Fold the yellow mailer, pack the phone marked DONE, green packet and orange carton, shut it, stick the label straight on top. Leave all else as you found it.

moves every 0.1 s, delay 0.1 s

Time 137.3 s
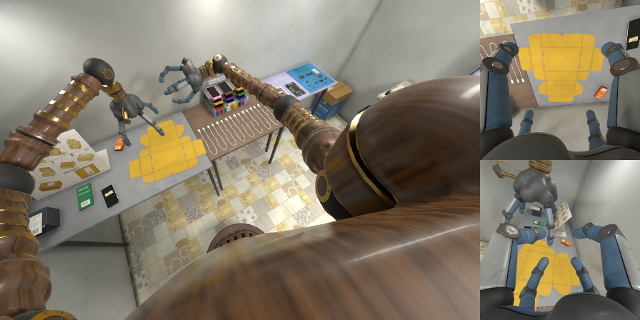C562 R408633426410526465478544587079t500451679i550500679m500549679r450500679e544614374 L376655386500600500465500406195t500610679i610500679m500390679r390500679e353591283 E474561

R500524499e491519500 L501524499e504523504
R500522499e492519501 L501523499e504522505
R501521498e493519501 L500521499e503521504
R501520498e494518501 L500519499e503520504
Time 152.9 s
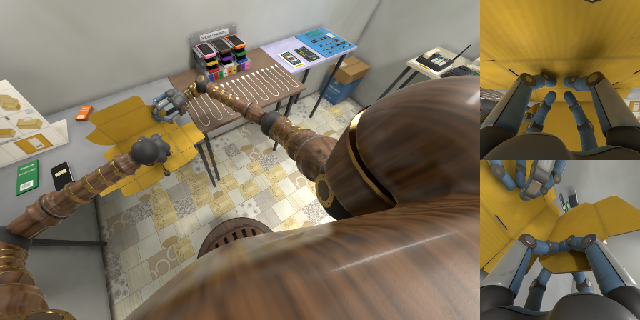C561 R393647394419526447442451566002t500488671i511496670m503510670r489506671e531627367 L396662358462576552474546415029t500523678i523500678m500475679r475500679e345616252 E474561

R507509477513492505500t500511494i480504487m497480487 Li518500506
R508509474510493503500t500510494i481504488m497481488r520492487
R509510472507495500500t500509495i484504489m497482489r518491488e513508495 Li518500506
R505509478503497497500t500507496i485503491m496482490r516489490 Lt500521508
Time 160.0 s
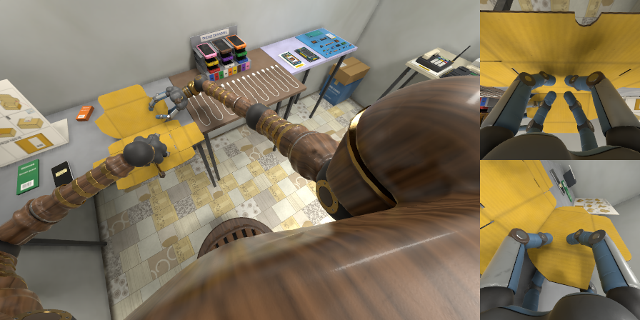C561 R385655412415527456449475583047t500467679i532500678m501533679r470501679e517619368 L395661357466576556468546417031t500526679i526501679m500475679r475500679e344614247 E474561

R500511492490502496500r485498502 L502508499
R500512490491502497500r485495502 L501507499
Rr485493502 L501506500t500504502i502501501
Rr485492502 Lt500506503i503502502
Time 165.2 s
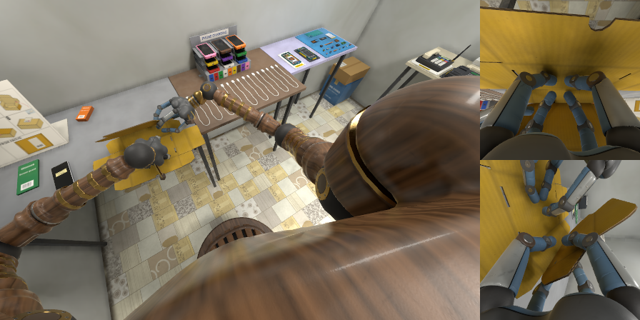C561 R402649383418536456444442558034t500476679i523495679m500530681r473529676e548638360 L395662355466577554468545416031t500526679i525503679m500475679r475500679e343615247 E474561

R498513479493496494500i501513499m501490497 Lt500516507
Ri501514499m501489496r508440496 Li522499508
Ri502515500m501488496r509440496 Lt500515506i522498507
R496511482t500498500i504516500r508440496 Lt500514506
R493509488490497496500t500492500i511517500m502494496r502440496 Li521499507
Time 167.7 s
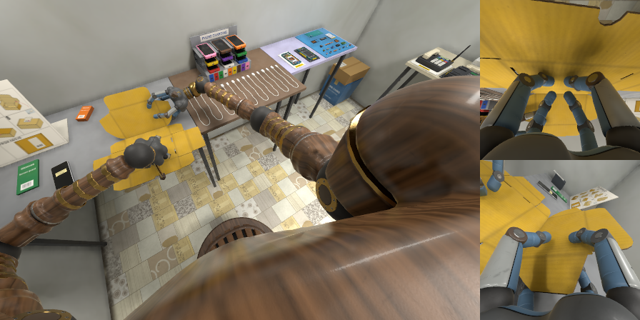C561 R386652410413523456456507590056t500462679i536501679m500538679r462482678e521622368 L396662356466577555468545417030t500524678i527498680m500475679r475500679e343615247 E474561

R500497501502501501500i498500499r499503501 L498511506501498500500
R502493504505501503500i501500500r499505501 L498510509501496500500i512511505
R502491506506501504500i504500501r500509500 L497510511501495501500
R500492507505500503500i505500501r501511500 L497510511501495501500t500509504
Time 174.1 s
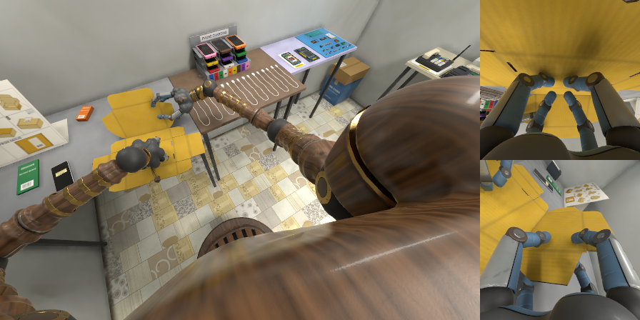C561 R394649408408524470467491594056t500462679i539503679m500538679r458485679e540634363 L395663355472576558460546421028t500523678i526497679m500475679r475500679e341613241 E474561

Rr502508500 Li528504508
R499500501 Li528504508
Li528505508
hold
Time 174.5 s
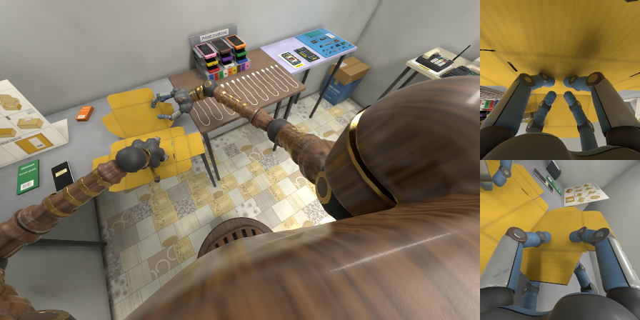C561 R394649408408524470468491594056t500462679i538500679m500538679r462499679e539634363 L395662355473576559459546421029t500524678i525498679m500475679r475500679e341613240 E474561

Li527506508
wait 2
R499500499502499501500t500505500i495500500m500496500r505500500 Lt500521507i527507507
R499500498504499501500t500508500i492500500m500492500r508500500 Lt500520507
R499500498504499501500t500509500i491500500m500491500r508500500
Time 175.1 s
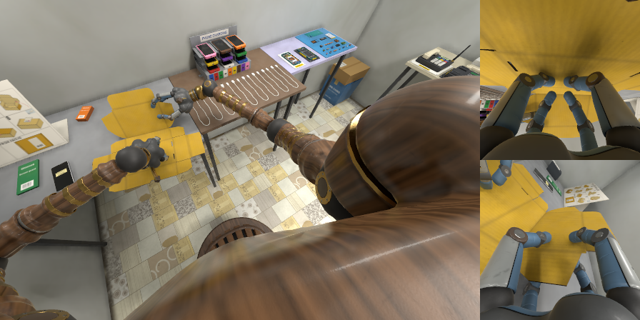C561 R393649408408524470467489594052t500465679i536500679m500536679r464500679e539634363 L395662355472576559460546421029t500524678i525498679m500475679r475500679e341613240 E474561

R499500498504498502500t500507497i490500496m500490496r511500496 Li526507507
R499500498504498502500t500502500i497500500m500498500r503500500 Li526508507
R499500498504498501500t500504500i495500500m500495500r505500500 Lt500519507
R500499498t500507502i492500502m500492502r506500502
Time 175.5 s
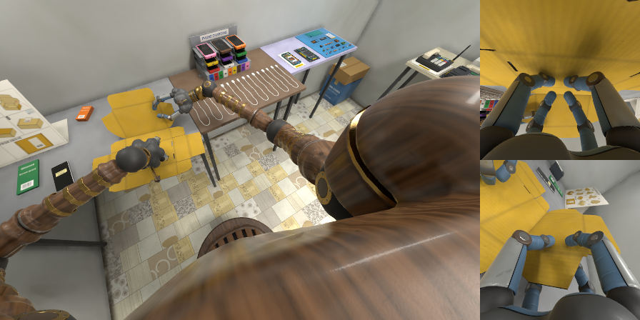C561 R393649407408524469465483592036t500472678i528500678m500528677r473500678e538634363 L395662355472576558460546421029t500524678i526499679m500475679r475500679e341613241 E474561

Rt500504500i496500500r504500500
Rt500505500i494500500m500495500r505500500 Li525509507
Rt500507497i490500496m500492496r510500496 Lt500518507
Rt500502500i498500500m500498500r502500500
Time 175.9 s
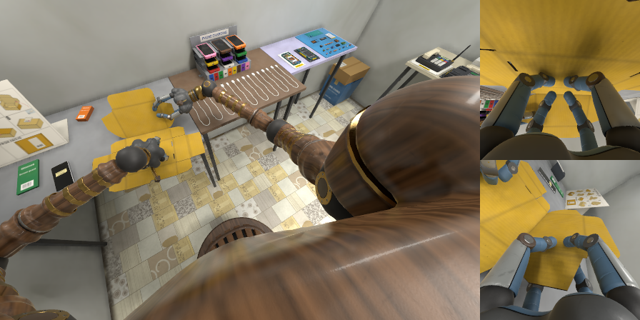C561 R393649407408524469464481591023t500478679i522500679m500520679r478500679e538634363 L395662355472576558460546421029t500524678i526499679m500475679r475500679e341613241 E474561

Rt500504500i495500500m500496500r504500500 Li525510507
Rr502500502
Rt500504501i496500501m500496501
Rt500504500i495500500m500496500r505500500 Lt500517507i524511507
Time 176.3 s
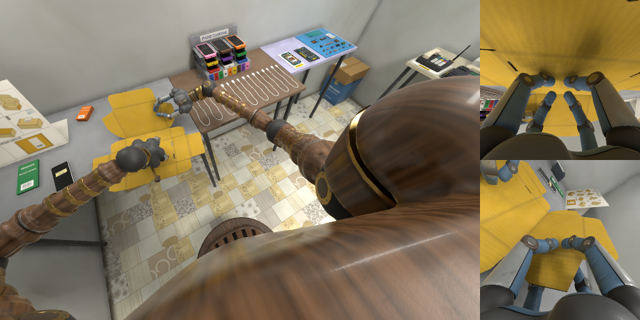C561 R393649407408524469464481591014t500483679i517500679m500516679r483500679e538634363 L395662355472576558460546421029t500524678i526499679m500475679r475500679e341613241 E474561

Rt500505500i495500500m500495500r506500500
Rt500501500i494500500m500499500r506500500
Rt500502499i496500498m500496498r504500498
Rt500506495i490500493m501489493r510499493 Li524512507
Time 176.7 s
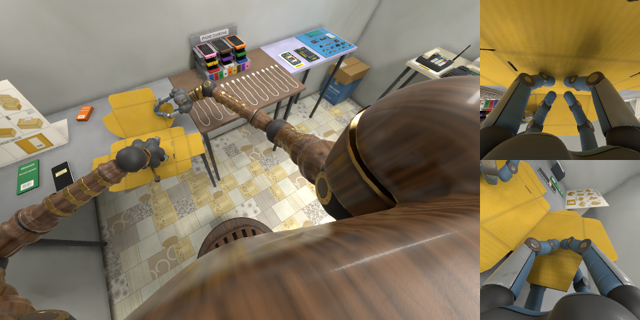C561 R393649407408524469464481592010t500485680i513500680m500515680r487501681e538634363 L395662355472576558460546421029t500524678i526499679m500475679r475500679e341613241 E474561

Rt500511493i484500489m501483489r516499489 Lt500516507i523512507
Rt500512493i482500489m501481489r518499489
Ri483501490m501483490r516499490
Li523513507
Rr516499490
Lt500516506
L498512502i522514506
L498505502t500515506
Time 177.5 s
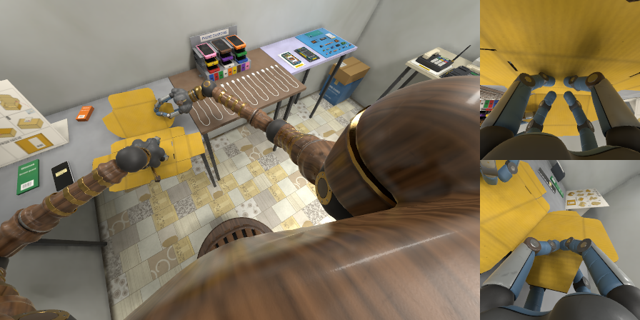C561 R393649407408524469464481591005t500487678i512500678m499512678r488501678e538634363 L395662355472576558460546421029t500524678i526499679m500475679r475500679e341613241 E474561

R500500501 L498497502e499495505
R497500504500498500500 L499494502500499501500e499494507
R493499506500496500500 L501495501t500508503i516509504
R490498508501495500500 L501497501500498500500t500502501i512508503
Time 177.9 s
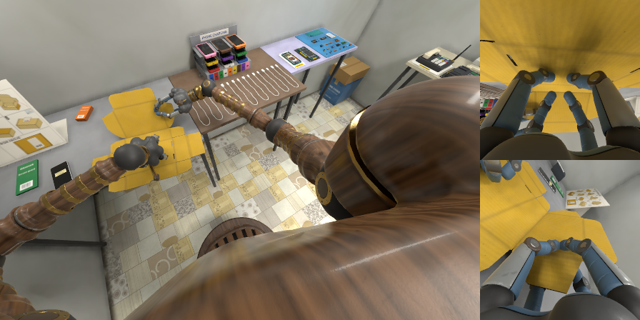C561 R392649407409524467463482591006t500487678i511500678m499512678r488500678e537633363 L394660356472576558460546421039t500534683i533506682m500475679r475500679e341611241 E474561

R489498508501495500500i485502491m503484490 L501499501500498500500t500495499i508507502
R490499509500496500500 L502500502500498501500t500489496i504502501
R490499509501496500500 L502500502500498501500t500490495i501500500
R490499509501495500500 L502499503500497500500t500493497i499498500
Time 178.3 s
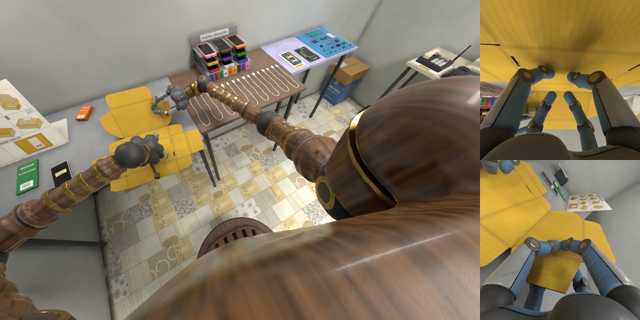C561 R388649410411524460456482588006t500487678i511500678m498513678r488500678e527625366 L395659356470576558462546420037t500532683i537509683m500475679r475500679e342611243 E474561

R490499507500495500500 L502498503i496497499
R491500507501496500500m504483490r517499489 L502498502500498500500i491494497
R492499506501496500500 L501498502500498500500t500499499i490493496
R494499505 L502498502500498500500i492495497
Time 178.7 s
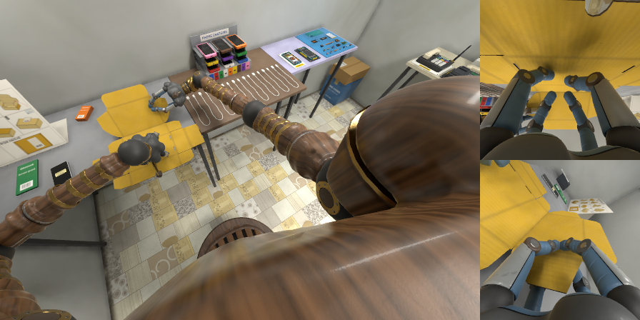C561 R383649414415524454449482584006t500487678i511500678m499513678r488500678e511614368 L395659357468576556465546418031t500525680i533506682m500475679r475500679e343612246 E474561

R497498503500499500500 L502498502500498501500i495497498
R501498501
L501500500500499500500
Re499499500
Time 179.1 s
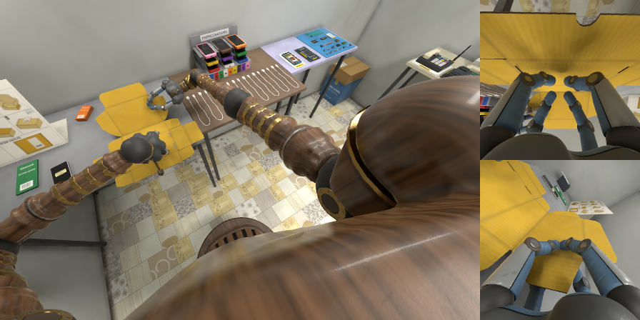C561 R381649417416523451447482583006t500488678i511500678m499513678r488500678e496601367 L395658358467576555467546417030t500525678i526500679m500475679r475500679e344613248 E474561

R503498496
hold
hold
hold
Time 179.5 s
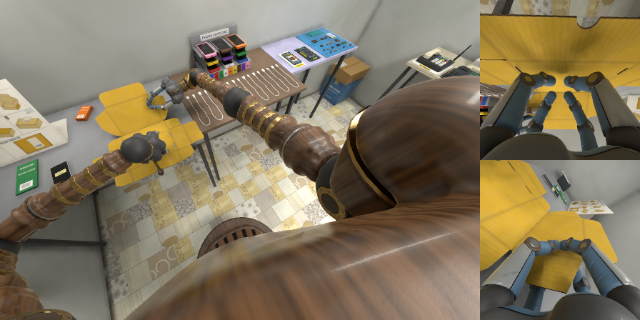C561 R381649417416524451447482583006t500488678i511500678m499513678r488500678e496601367 L395658358467576555468546417030t500525678i525500679m500475679r475500679e344613248 E474561

hold
L501499500
L502499501
Rt499510494m505483490
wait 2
L499506501495501497500
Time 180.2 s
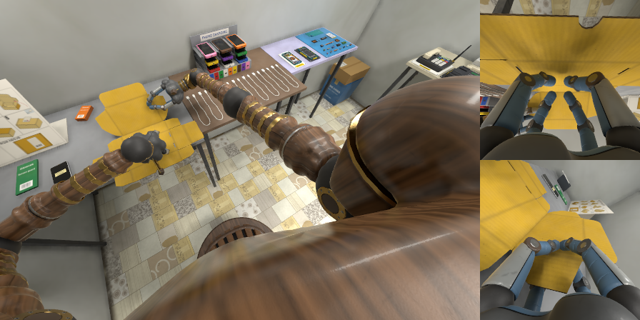C561 R381649417416524451447482583006t500488678i511500678m499513678r488500678e496601367 L396658359467576555468546417030t500525678i525500679m500475679r475500679e344613249 E474561

L497511502490502494500
L497511502490501495500
L499510501494501497500
L500509500497500498500e501499502
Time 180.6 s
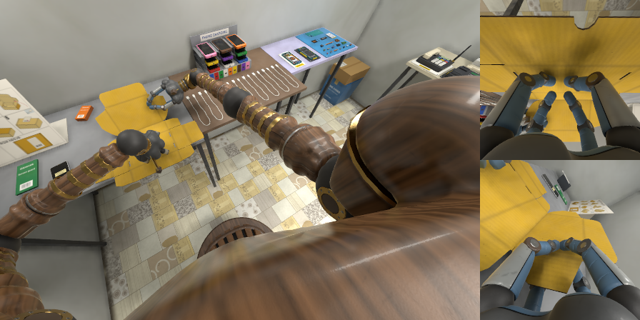C561 R381649417416524451447482583006t500488678i511500678m499513678r488500678e496601367 L395662359472584547469538413030t500524678i525500679m500475679r475500679e344612250 E474561

R503497496501500500500e501501500 L501510500499500499500t500503502
R504493496503500501500e524517506 L501510500t500505503
R506490495505500502500t499510494i485503490r517498489e535525508 Lt500507504i504504502
R507486493506499503500e533519505 Lt500510506i505505503
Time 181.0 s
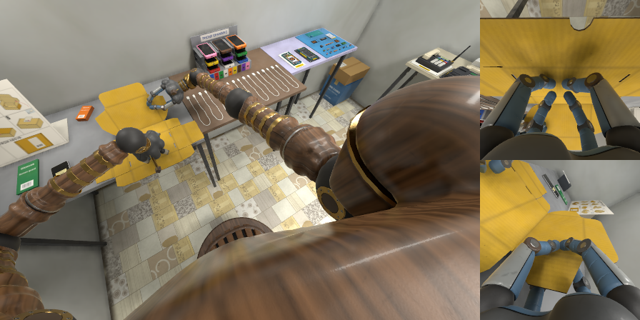C561 R381648417416524452447480582005t500488678i511500678m500513678r488501678e500604369 L394664360474585545469537412024t500518675i522496677m500475679r475500679e344612251 E474561

R507484491506499504500e529516504 Lt500511506i505506503
R507483490507499505500e526514503 L502508501t500512507i506507504
R508483489508498505500 Lt500514507i507507504
R509483488508498505500t499510495i484505491m504485491 Lt500515507i508508504
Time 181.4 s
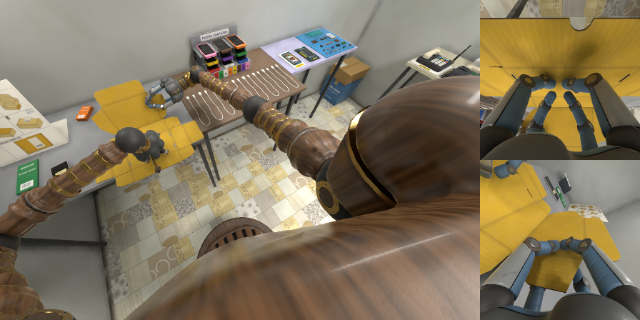C561 R383642413415525453447469579005t500488678i512499678m500512678r488501678e515613371 L394663360474586545469537412024t500519676i521497677m500475679r475500679e343612251 E474561

R508484488508498505500 Lt500516507
R508486489509497505500 Lt500517508i509508504
R508487489509497505500t499510494i484506490r518497489 Lt500517508i510508504
R508489488508497505500 Lt500518508
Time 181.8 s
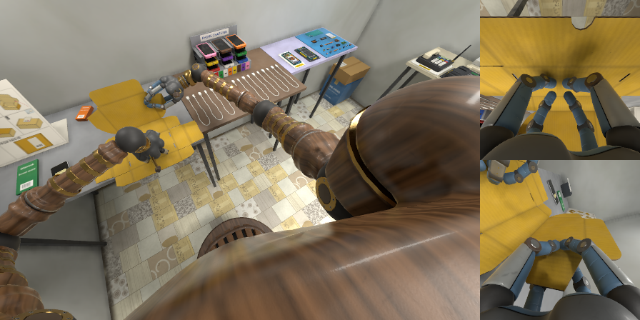C561 R386637408415525453447455572004t500488678i512499678m500511678r488501678e524618371 L394663360474585545469537412025t500520676i521498678m500475679r475500679e343611251 E474561

R508491488508497505500 Lt500519508i511508504
R508491488508497505500 Lt500520508i512508504
R508491488508498505500
R507491490507498504500t499510494i484507490m503486491r518496488 Lt500521509i513507505
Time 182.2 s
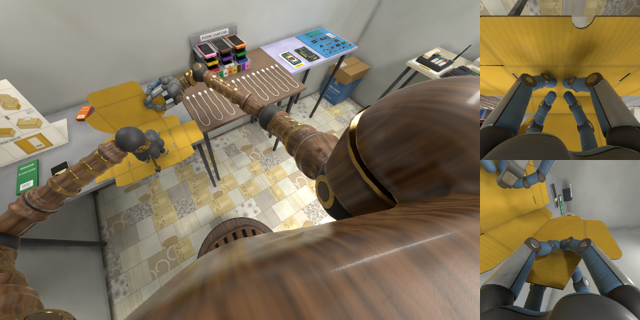C561 R389633402415525453448442563004t500488678i512499678m500511678r488501678e530622370 L394663360474585545469537412026t500521677i522500678m500475679r475500679e343611251 E474561

R504493495e503498501 Lt500522508
R502497499500499501500e499496502 Lt500523509i514507506
Lt500523509
Lt500523509i515506506
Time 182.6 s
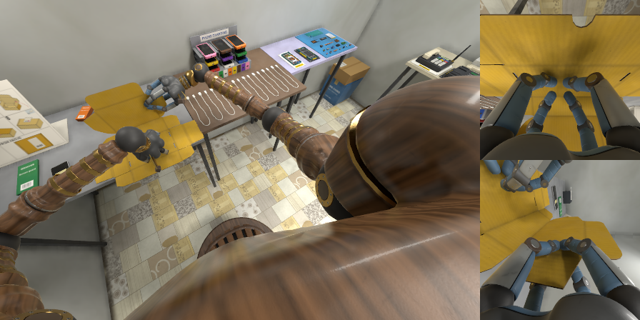C561 R391631400415524453450436558004t500488678i511499678m500511677r488500678e533624369 L394663360474585545469537412027t500522677i522501678m500475679r475500679e343611251 E474561

Li515505506
R501499501499500499500t500506497i490504495m502492496r511497494 Lt500524509i516505506
R501500502497500498500t500501499i498501499m500499499r502499499
R501500502493500497500t500499500i501500500m500501500r499500500 Li517504506
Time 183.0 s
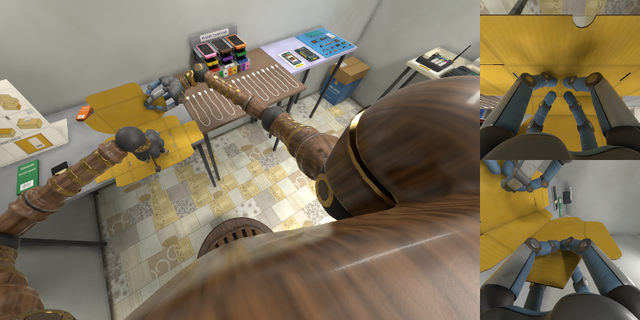C561 R391632400415524453449437559004t500488678i512498678m500511678r487500679e533624369 L394663360474585545469537412027t500522678i523502678m500475679r475500679e343611251 E474561

R501499501489502494500t500499500i502501500m500502500r499500500 Lt500524508
R501499500487503492500t500501500i500501500m501500500r502500499 Li517503506
R501499499486503492500t500500499i500501499m501500499r503499498 Li518503506
R501499499485503492500t500497499i503501499m501503499r500498497 Lt500524508
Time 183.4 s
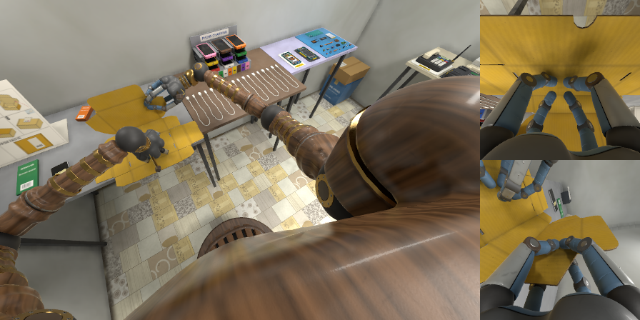C561 R391632400416524451446453570008t500486679i514497679m499513678r482502681e532622370 L394663360474585545469537412028t500523678i523502678m500475679r475500679e343611251 E474561

R501498499486503492500t500490499i512503499m500510500r494497497e499493504 Li519502506
R501498498487503492500t500497500i507504500m500505501r500495497 Li519502507
R502499498488502493500t500493501i512506501m500509502r496494498 Li519501507
R502499497489501494500t500496501i510507501m500506501r497493498 Li520501507
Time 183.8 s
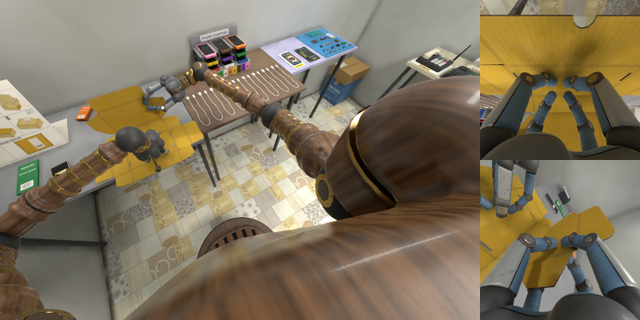C561 R391631400417524450445475580020t500480678i520496677m500519678r477505679e532620371 L394663360474585545469537412028t500522677i523502678m500475679r475500679e343612251 E474561

R500499493491500494500t500490501i517507501m500511501r491492498
R500501490491500494500t500486500i523508500m500514500r484492498 Li520500508
R502504488489502493500t500485500i526509500m500515500r479489499 Li521500508
R502506489489502493500t500490500i523510501r478485502 Li521499508
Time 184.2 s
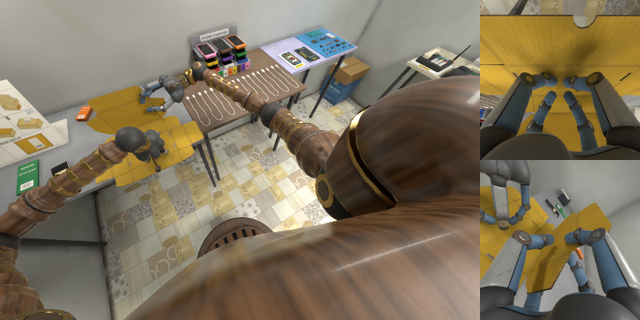C561 R391631398418524448444491583044t500468679i534496676m500531678r472513674e532620371 L394663360474585545469537412028t500523677i523502678m500475679r475500679e343612251 E474561

R502506492493501495500i517511501r477479504 Li522499508
Ri511511502m500503501r478476506 Li522498508
R500506494i506512502r478473507
Ri503512503r478471508 Li522497507
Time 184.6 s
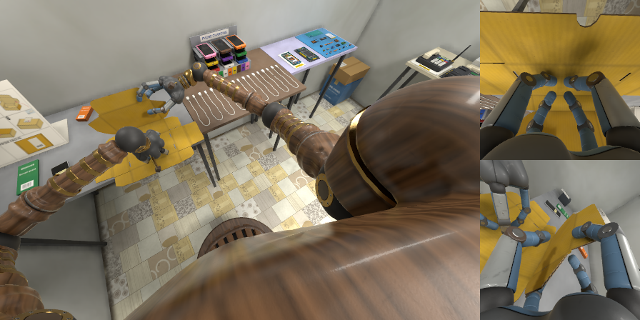C561 R391631397418525448445496584059t500460679i549497677m500539679r465517672e533620371 L394663360474586545469537412029t500524678i524502678m500475679r475500679e343611251 E474561

Ri501513503r478469508 Li522497508
Ri500513503r479466507 Li523496508
Ri500514502r480464505
Ri500514501r482461504 Lt500522509
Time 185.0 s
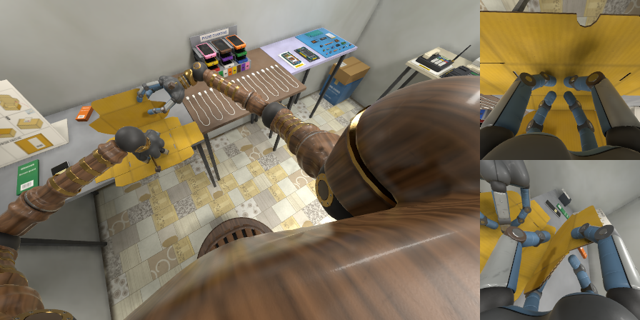C561 R391631397418525448445494583060t500460679i545498679m500540679r458518677e533620371 L394663360474586545469536412029t500524678i524500678m500475679r475500679e343611251 E474561

Ri500514500r484459503 Lt500522508
Ri500514500r485457502 Lt500521508
Ri499514500r487454501
Ri499514499r488452500
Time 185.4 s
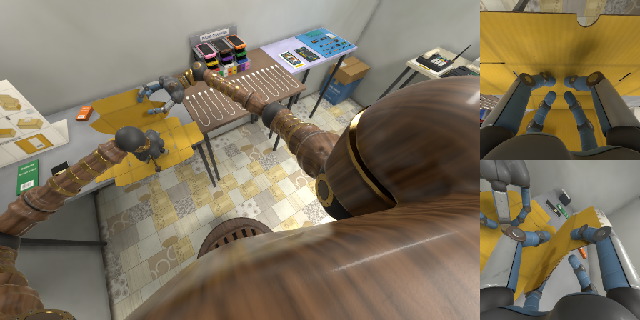C561 R392631397418525448445494583060t500460679i543499680m500540679r456518679e533620371 L394663360474586544469536412029t500524678i525499679m500475679r475500679e343611251 E474561

R499506494i499514499r490452500
R497508500495501498500i498515499r491452500e495498501
R494510507498501499500i498515499r492453500 Lt500520508i522500507
R493510511500502500500r494454499
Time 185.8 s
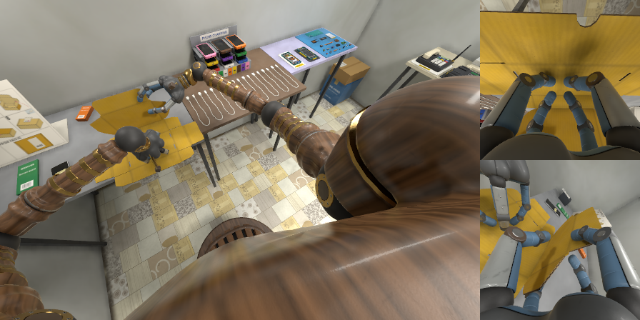C561 R391632399418525448445492583060t500460679i542501680m500540679r454515680e532619372 L394663360474586545469536412029t500524678i525499679m500475679r475500679e343611251 E474561

R493510513501502501500i497512498r496458498
R494510514502502500500r497463497
R495511514502502500500i497511498r498465495
R496513514500502499500i497510498r499470495 Li522501507
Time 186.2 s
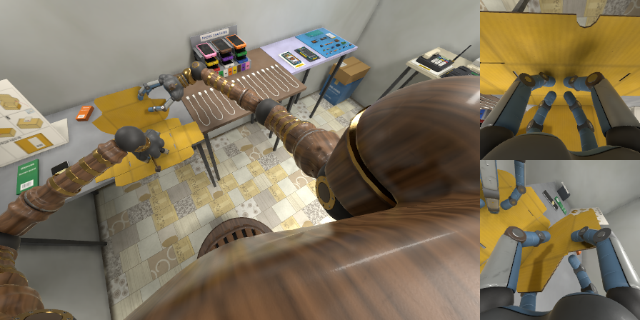C561 R387635406417525451446483582060t500460679i541503679m500540679r454496681e526617372 L394663360474586545469537412028t500523678i525499679m500475679r475500679e343611251 E474561

R497515513499502498500r500473494
R497516512499502497500i498507499r501476495 Lt500520507i521502507
R498517511498502496500r501481495
R499518508496502496500r502485496
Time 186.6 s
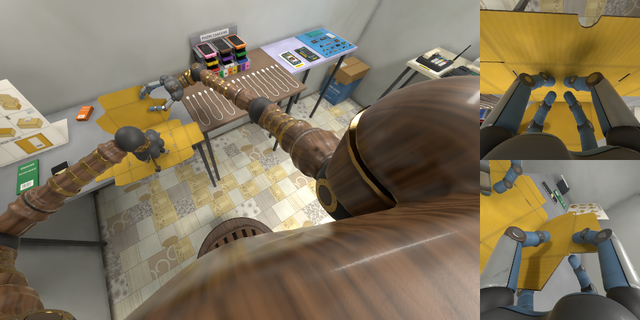C561 R384640412416526453448481583060t500460679i541506679m500540679r456483679e519614372 L394663360474586545469537412029t500523678i525499679m500475679r475500679e343611251 E474561

R501518506494503495500r502489497 Li521502507
R502517503493503494500i494503498r502493498
R503516501493503494500i493501498r502495499 Lt500519507i521502507
R502511499494502496500i493500498r502497499
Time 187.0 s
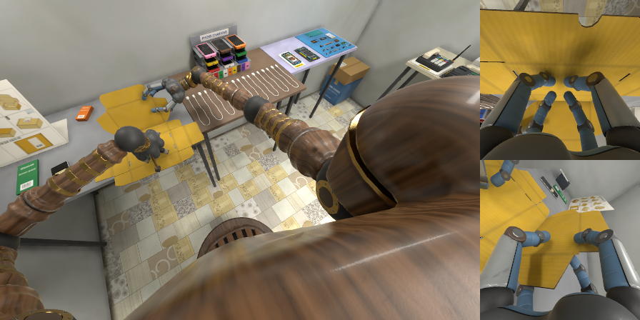C561 R384646415415527454450490586060t500460679i543509679m500540679r458482677e514612371 L394663360474586545469537412029t500524678i525499679m500475679r475500679e343611251 E474561

Ri493498498r502498500
Ri494497498r502499500 Lt500518507
Ri495497498r502500500
Ri496496499r501502501 Li521503507
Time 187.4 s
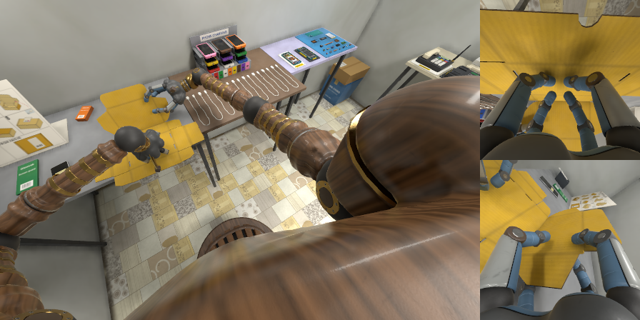C561 R384648415415527454451494587060t500460679i538506678m500540679r461485678e513613371 L394663360474586545469537412029t500524678i525499679m500475679r475500679e343611251 E474561

R501502498i498495500r500503501
Ri501495501r500505501
Ri504497501r499510500 Li520503507
Ri504499501r499511500 Lt500517507
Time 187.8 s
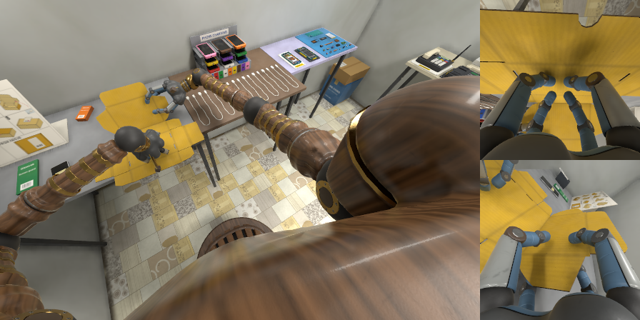C561 R384648415415527454451495587060t500460679i536500678m500540679r461489679e514613371 L394663360474586545469537412029t500524678i525499679m500475679r475500679e343611251 E474561

Rr499509500
R500501499500500499500
R499504497497500495500
R498507495494501492500 Li520504507
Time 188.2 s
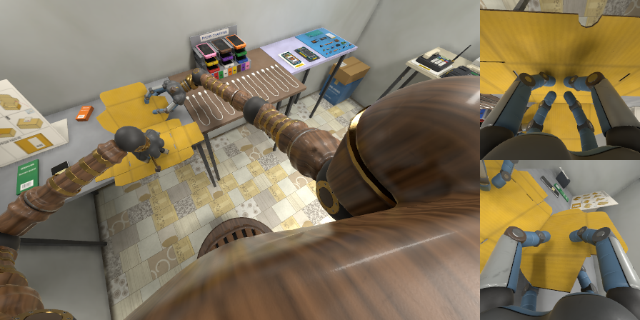C561 R384649415416528454451496587060t500460679i539500679m500540679r460500679e513613371 L394663360474586545469537412029t500524678i525499679m500475679r475500679e343611251 E474561

R498508494493502490500e494492503 Lt500517506
R498509493493502490500
R498507494494501491500 Lt500516506
R498505494495501492500
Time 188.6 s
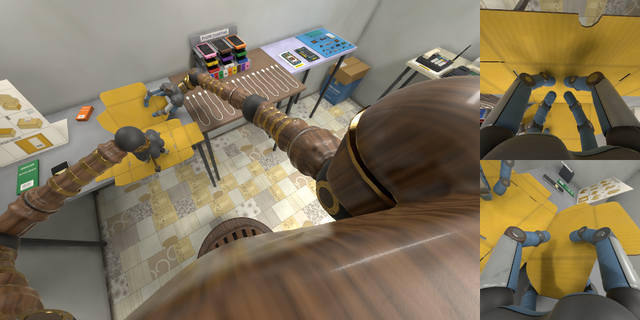C561 R383653412419535452454513588060t500460679i539500679m500540679r460500679e512611371 L394663360474586545469537412029t500524678i525500679m500475679r475500679e343611251 E474561

R500499496496501494500
R501493497
R502489497498500500500
R503487496497500501500
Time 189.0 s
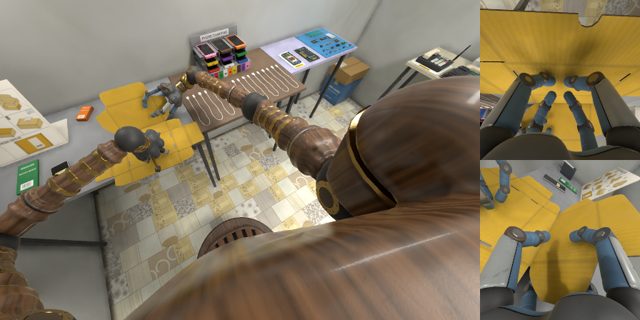C561 R383651410421538451456520587060t500460679i539500679m500540679r460500679e512609372 L394663360474586545469537412029t500524678i525500679m500475679r475500679e343611251 E474561

R504487496497501501500 Li520504507
R504487495497501502500r501499500
R505488494497500503500r502498500
R506488493498500504500r503496500 Lt500515507i519505507
